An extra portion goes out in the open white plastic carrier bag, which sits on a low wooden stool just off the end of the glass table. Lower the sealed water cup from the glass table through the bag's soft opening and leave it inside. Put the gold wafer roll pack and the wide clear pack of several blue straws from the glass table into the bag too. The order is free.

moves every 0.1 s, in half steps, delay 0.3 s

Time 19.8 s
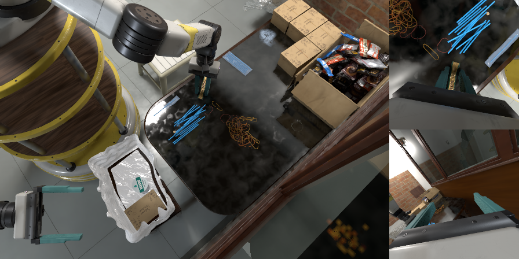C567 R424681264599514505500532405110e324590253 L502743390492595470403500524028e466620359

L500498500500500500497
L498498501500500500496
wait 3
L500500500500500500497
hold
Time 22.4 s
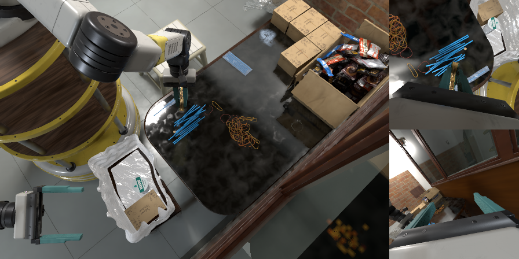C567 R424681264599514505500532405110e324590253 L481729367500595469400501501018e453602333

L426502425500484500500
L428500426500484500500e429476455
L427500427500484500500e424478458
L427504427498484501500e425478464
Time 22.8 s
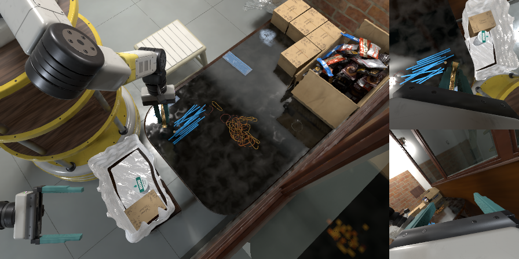C567 R424681264599514505500532405110e324590253 L465729350504595470401500489018e439596321

L429514427498482501500
L431528431500480500500
L441548439500480500500
L450566448500480500500
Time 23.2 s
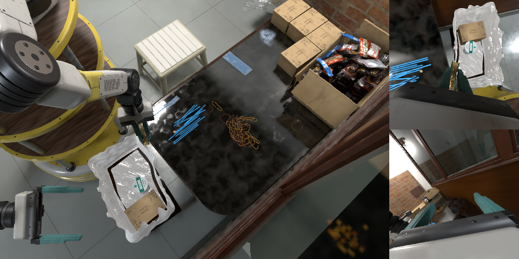C567 R424681264599514505500532405110e324590253 L449730333507595470403500476018e423591312

L464582465500480500500e450570493
L477588479500482500500e423592497
L488576491500486500500e419590502
L496554497499490498500e440570508
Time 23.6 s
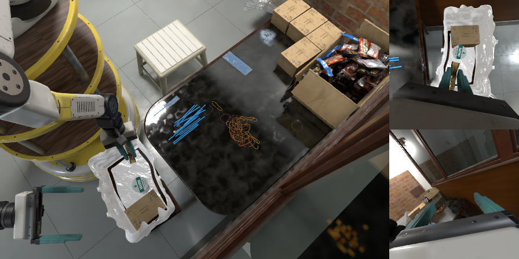C567 R424681264599514505500532405110e324590253 L435741319512595472408500461018e409595308

L501528502e469538506
Le490514503
hold
L500498500
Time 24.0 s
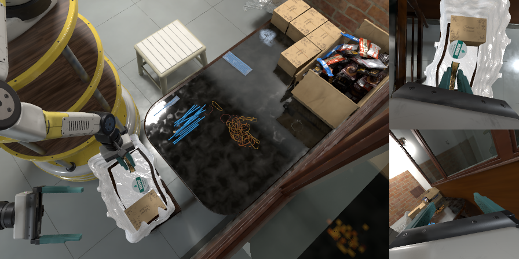C567 R424681264599514505500532405110e324590253 L432757315515595474413500451018e394613308

L500502500
L500522500501502502500
L501546502502504503500
L501566502504506503500
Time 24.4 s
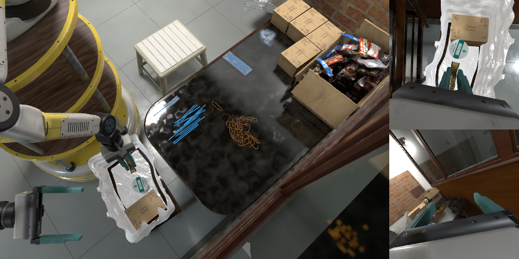C567 R424681264599514505500532405110e324590253 L432758315516595473413501451018e392615308

L498576501503508501500
L500572500503508501500
L501564502504508503500e514556529
L501550502e515542523
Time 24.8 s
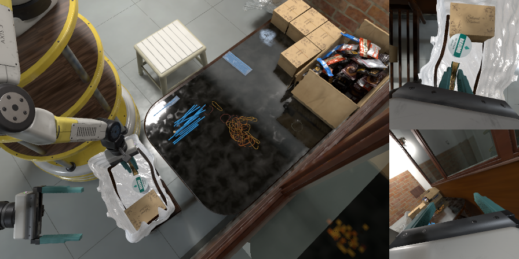C567 R424681264599514505500532405110e324590253 L432770315513596475411500454018e396622311

L499536503500502500500e533526518
L500528500e551514517
L500526500e556510519
L500514500e537506513
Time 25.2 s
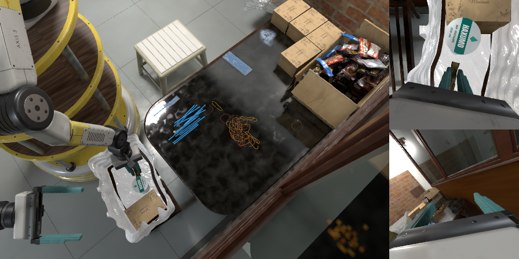C567 R424681264599514505500532405110e324590253 L432784315511597477409500458018e398634317

hold
hold
L499500503500500500515
hold
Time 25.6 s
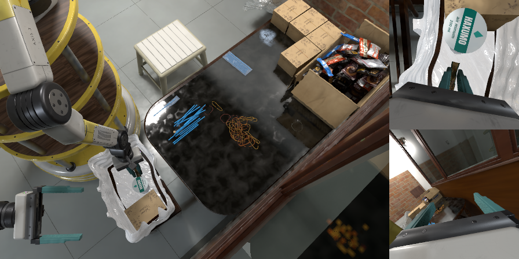C567 R424681264599514505500532405110e324590253 L432788315511597476409500458018e408637320

hold
hold
L500498500
hold
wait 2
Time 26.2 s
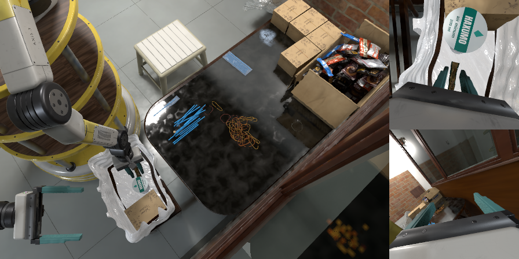C567 R424681264599514505500532405110e324590253 L432788315511597477409500458033e408637320

L500472500500498500500
L501440502500496500503
L501416502497496499500
L501404502497496499504e490418462
L506398506500494500500e495412466
L511396512500494500503
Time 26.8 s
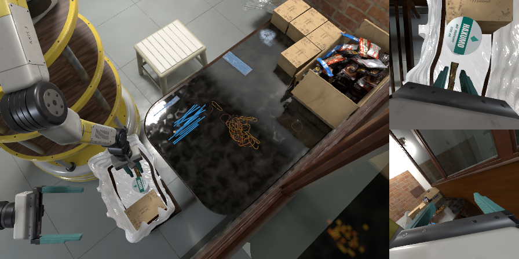C567 R424681264599514505500532405110e324590253 L432782315511597477410500457033e408631317

L521398521499494498500
L528404530497494499503
L537412541497492499500
L546420550499492498503
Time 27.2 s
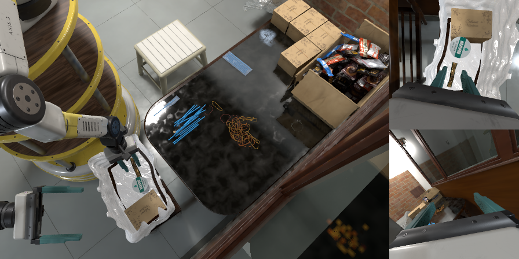C567 R424681264599514505500532405110e324590253 L434760317513596476411500453040e406611309

L556432558499492498500
L562446566497492499503
L566460573497494499500
L568472576497494499500
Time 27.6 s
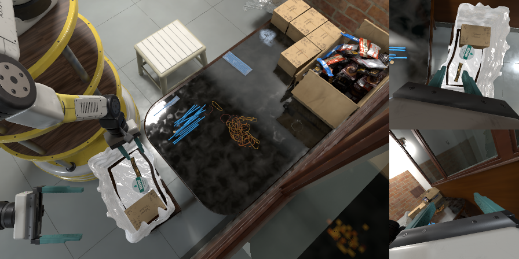C567 R424681264599514505500532405110e324590253 L441740325516596476414501449046e413595309

L571482577499494498500
L571490577499494498504e572512542
L571496577498494501500e572518547
L571500577498494501500
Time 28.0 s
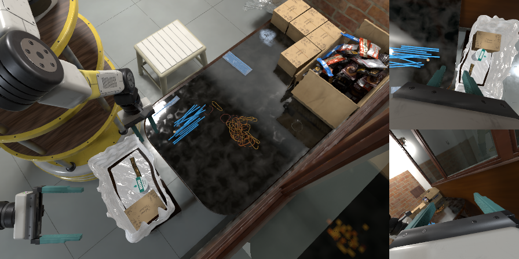C567 R424681264599514505500532405110e324590253 L456730340518595475417501444049e428591315

L572502579499494498500
L572502579499496498504
L569500578499496498500e560516558
L571498577499494498500e554516559
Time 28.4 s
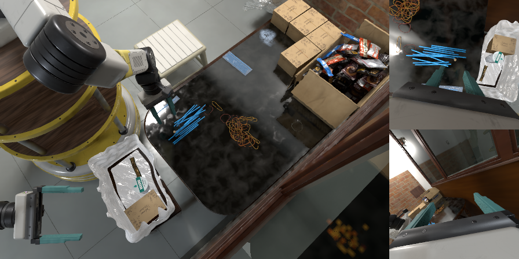C567 R424681264599514505500532405110e324590253 L471729358519595475420500440053e445594325

L571500577499494498500e551516563
L571500577499494498505e549516567
L571500577499494498500e545516569
L571500577499494498500e542516571
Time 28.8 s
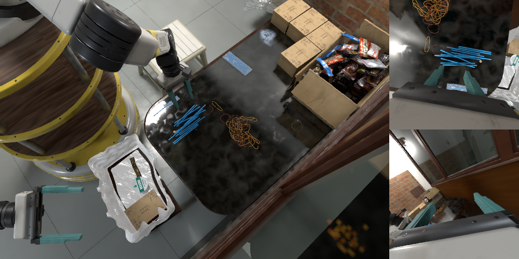C567 R424681264599514505500532405110e324590253 L487730375521595475422500438057e459597339

L568500576499496498500e537516571
L569500578499496498504e533518571
L571500577499494498500e529518573
L571500577499494498500e526520575
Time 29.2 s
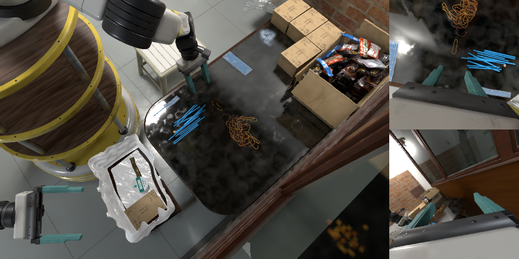C567 R424681264599514505500532405110e324590253 L503730393522594475425500434062e469600355

L569500578499494498500e522522575
L568500576499494498504e518524577
L570498575498494497500e514524577
L565498571e508526576
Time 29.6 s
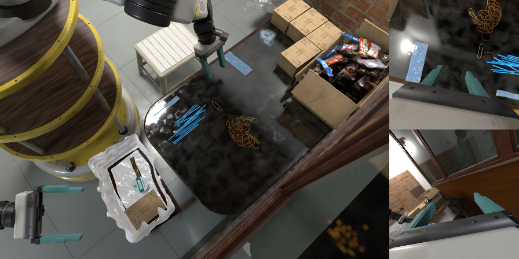C567 R424681264599514505500532405110e324590253 L519730410524594475427500431066e476604372

L550500557499496498500e505524562
L536498539
L519498521
L504498507
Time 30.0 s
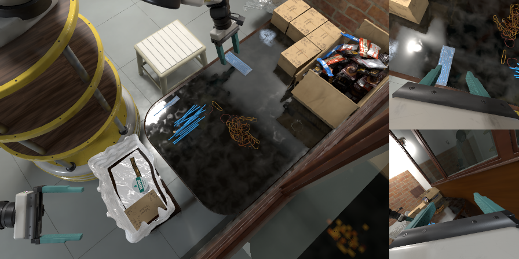C567 R424681264599514505500532405110e324590253 L534731427526593474430500429070e479610390

hold
hold
hold
hold
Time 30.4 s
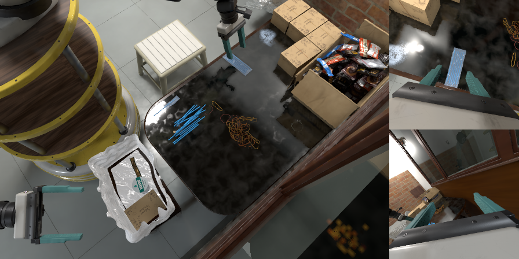C567 R424681264599514505500532405110e324590253 L539731432526593474431500428070e479612396

hold
L499498498
hold
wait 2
L510514485500502500485
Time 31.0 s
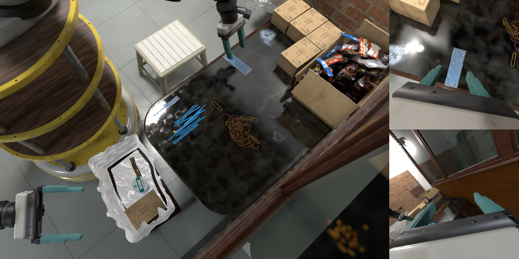C567 R424681264599514505500532405110e324590253 L539731432526593474431500428070e479612396

L521528468500504500500
L523536464500504500500
L521536472499504498500
L514534481
L509530488
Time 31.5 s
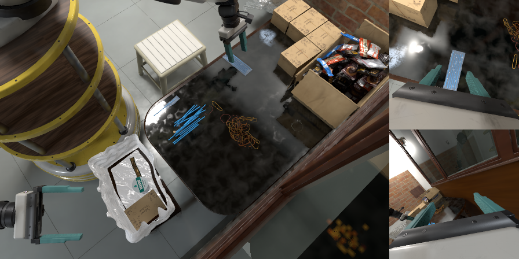C567 R424681264599514505500532405110e324590253 L542734428526593474430500429069e478615396

L505518493502500499500
hold
L502498499
L500498500
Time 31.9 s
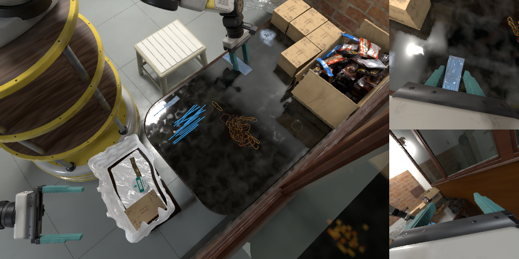C567 R424681264599514505500532405110e324590253 L546742424526593473428500430055e476622400

hold
hold
L499498503
Le497508499
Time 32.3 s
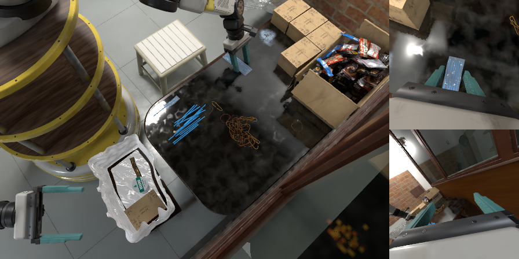C567 R424681264599514505500532405110e324590253 L546743423526593474428500430055e476623399

hold
L498498501
hold
hold
L498498501500500500497
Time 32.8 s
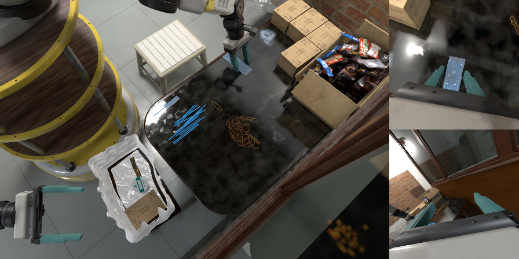C567 R424681264599514505500532405110e324590253 L546743424526593474428500430055e476623399

L498498501500500500496
hold
L497498499500500500497
hold
L500498500500500500497
hold
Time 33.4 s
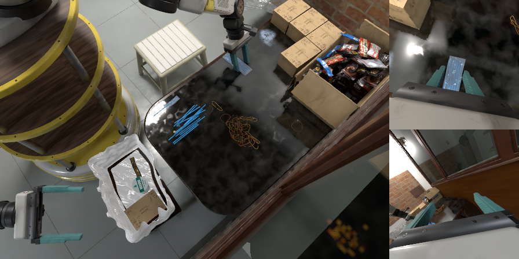C567 R424681264599514505500532405110e324590253 L546743424526593474428500430051e476623399

L498498501499500498497
hold
L498498501500500500500
L500498500500500500496
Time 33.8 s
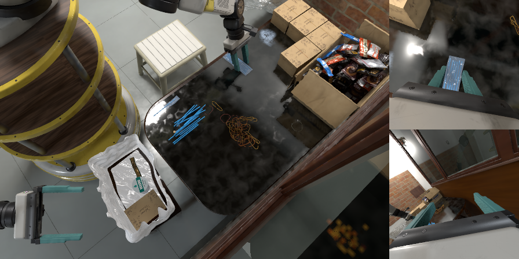C567 R424681264599514505500532405110e324590253 L546743424525593474428500430046e476623399

L498498501500500500508
hold
hold
hold
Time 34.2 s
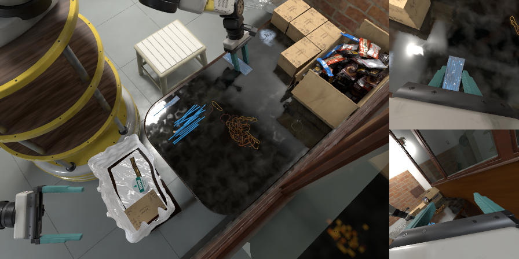C567 R424681264599514505500532405110e324590253 L546743424526593474428500430045e476623399

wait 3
L496470497
L491442491500502500500
L473432472501504502500e513438433
L449442455501506502500e504440413
L433464439e495450409
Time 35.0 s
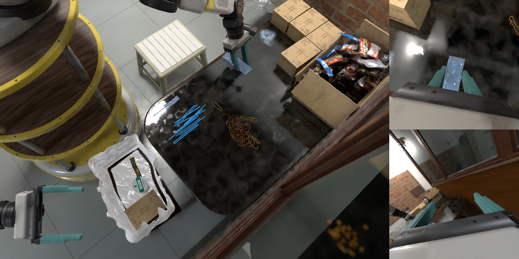C567 R424681264599514505500532405110e324590253 L546741424526593474428500430046e476621398

L424486430501504502500e487464416
L421498425501504502500e482474418
L422500427501504502500e478478423
L422500427499504503500e472482426
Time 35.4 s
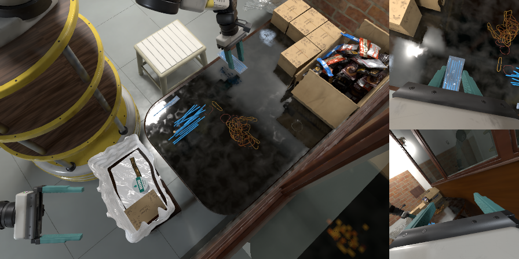C567 R424681264599514505500532405110e324590253 L536729414525593474426501432046e478608381

L420500428499504503500e469484428
L422502427500504500500e465486430
L423500428500504500500e462486432
L423500428501504502500e460488433
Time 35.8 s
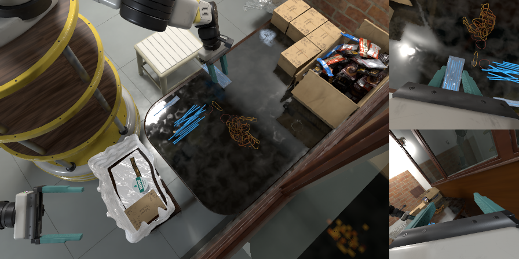C567 R424681264599514505500532405110e324590253 L519729398524593473424500434046e473602363

L422500427501504502500e456488433
L423500428500504500500e452490435
L423500428500504500500e447490438
L423502428e443490440
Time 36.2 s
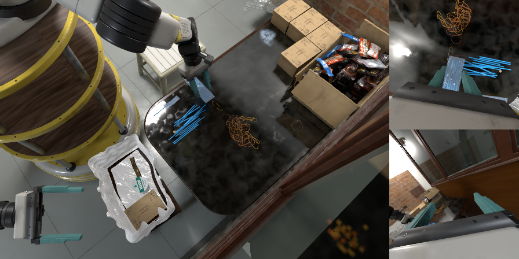C567 R424681264599514505500532405110e324590253 L502729381523594473423501437045e465598347

L423500428501504502500e440490442
L423500428e436490444
L423500428498504501500e433488446
L423500428498504501500
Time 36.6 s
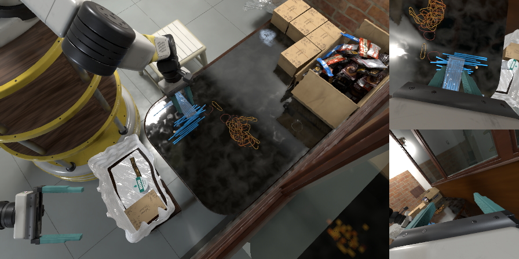C567 R424681264599514505500532405110e324590253 L485729365522594473421501439045e453596333

L423502428501504502500
L423502428501504502500
L423500428500504500500
L423500428500504500500e417484462
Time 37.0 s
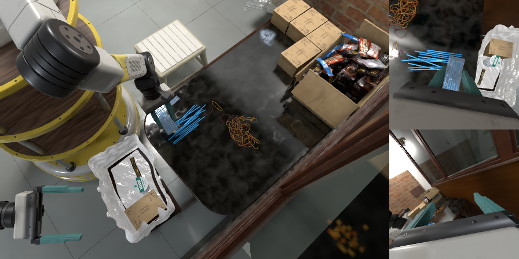C567 R424681264599514505500532405110e324590253 L468730348520594472419500441045e438593320

L423500428e415484467
L423500428500504500500e418484473
L424504430e398492474
L427514431501504502500e372514476
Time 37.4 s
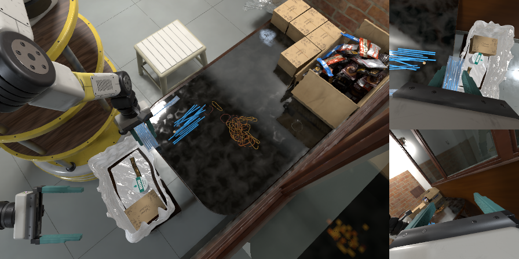C567 R424681264599514505500532405110e324590253 L451730332519594473417500444045e421589311

L428528433501504502500e368532485
L437548441500504500500e388552496
L448568451500506500500e412570506
L463582466e439584514
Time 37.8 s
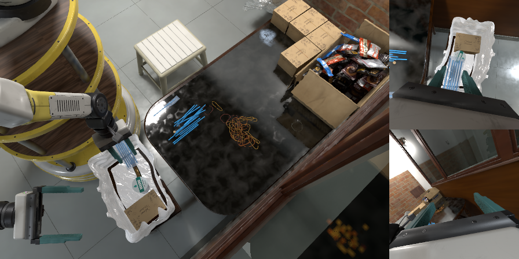C567 R424681264599514505500532405110e324590253 L434732315518595473416500446045e397588305

L477586479500504500500e461588517
L488574491e482576517
L495554498498502501500e494556515
L498526501e499530507
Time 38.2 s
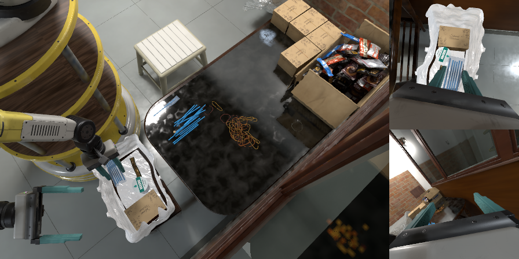C567 R424681264599514505500532405110e324590253 L422746304517595473414500449045e376603305

L501506502
hold
hold
L500498500
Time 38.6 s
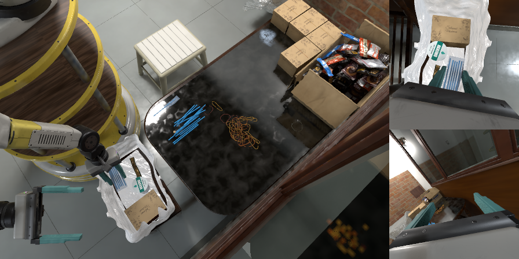C567 R424681264599514505500532405110e324590253 L420759303516595472413500450045e373615308

hold
hold
L502498499
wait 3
L501524502503504501500
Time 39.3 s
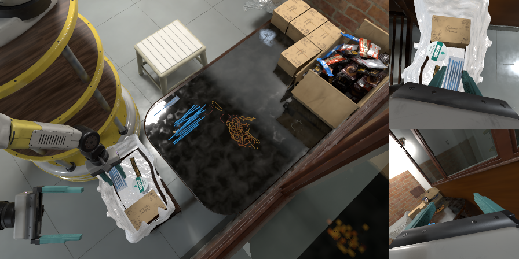C567 R424681264599514505500532405110e324590253 L421759302516595472413500450045e374615308

L501550502505506502500
L499566503506506503500
L499574503507508505500
L499572503509508504500
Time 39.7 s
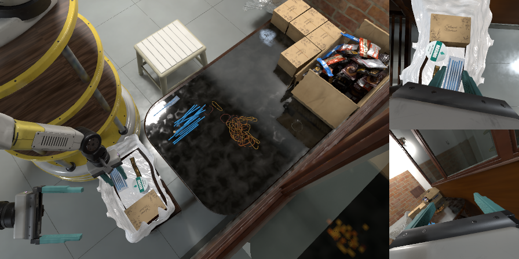C567 R424681264599514505500532405110e324590253 L421763302515595474412500452045e375617309

L499564503507506505500
L499548503504504503500
L501536502e541526516
L500530500500502500500e560516512
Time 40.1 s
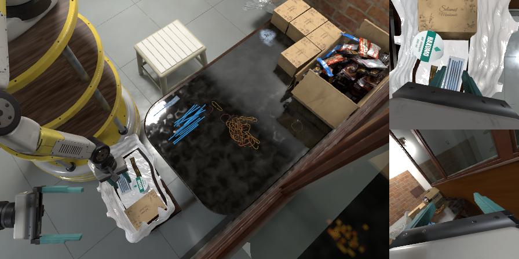C567 R424681264599514505500532405110e324590253 L421779302510597479410500457045e384628313

L501524502e565512514
L498512501e544506510
L498504501e519502505
Le506502503
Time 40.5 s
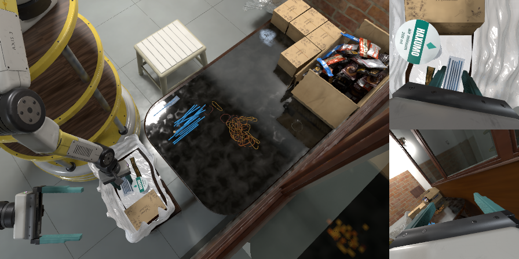C567 R424681264599514505500532405110e324590253 L421787302510598480409500459046e394635316

hold
hold
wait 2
L499500503
hold
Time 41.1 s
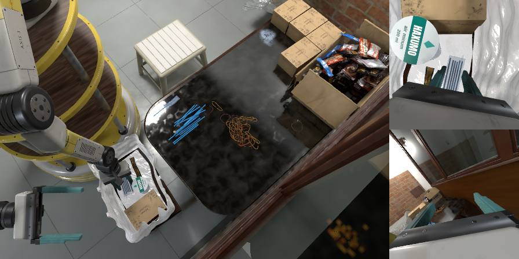C567 R424681264599514505500532405110e324590253 L421788302509598480409500459045e399635317

hold
L501500502
hold
L501500502500500500516
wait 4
L498498501
L498482501
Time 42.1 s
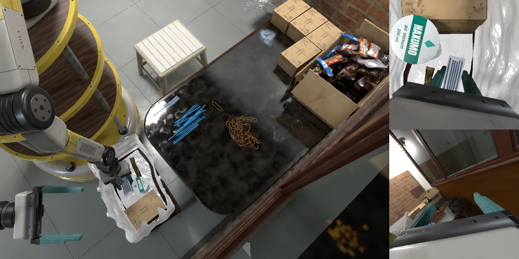C567 R424681264599514505500532405110e324590253 L421789303509598480409500459052e399636318

L498454501e489460476
L499426503500500500507e485432465
L499404503e485414460
L499394503501500502524e482404464
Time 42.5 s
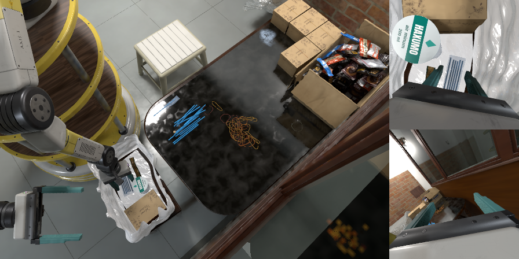C567 R424681264599514505500532405110e324590253 L421787303509598480409500459061e398634317

L497392504e473404469
L498392505500500500534e468408476
L497394506e462410482
L498408505500500500508e473420488
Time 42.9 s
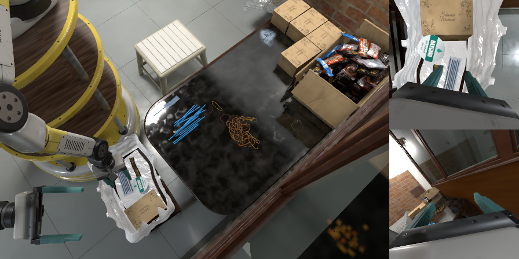C567 R424681264599514505500532405110e324590253 L421768303509598480409500459068e393616309

L499428503e490434494
L499452503
L499480503
hold
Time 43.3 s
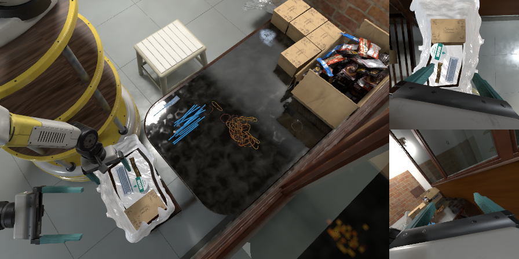C567 R424681264599514505500532405110e324590253 L420745304509597480409500459110e385596304

hold
hold
hold
hold
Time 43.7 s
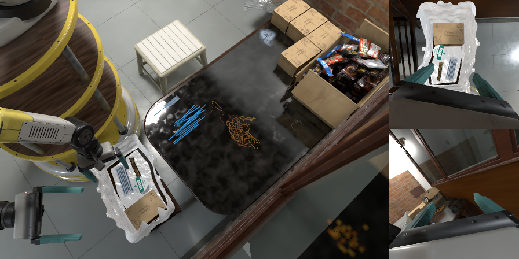C567 R424681264599514505500532405110e324590253 L420739304509598480409500459110e385591304

hold
hold
hold
hold
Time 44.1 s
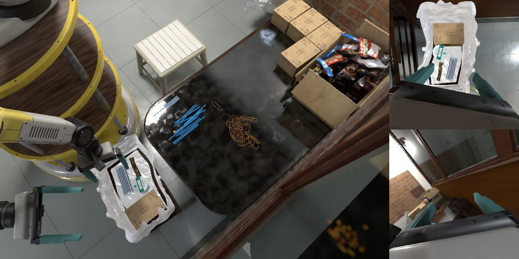C567 R424681264599514505500532405110e324590253 L420739304509598480409500459110e385591304

hold
hold
hold
hold
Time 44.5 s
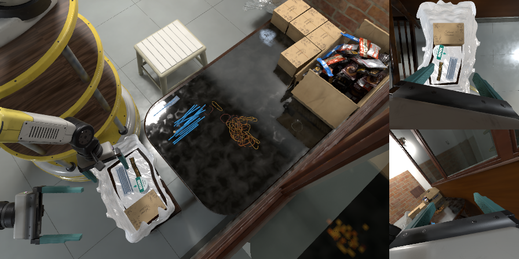C567 R424681264599514505500532405110e324590253 L420739304509598480409500459110e385591304

done
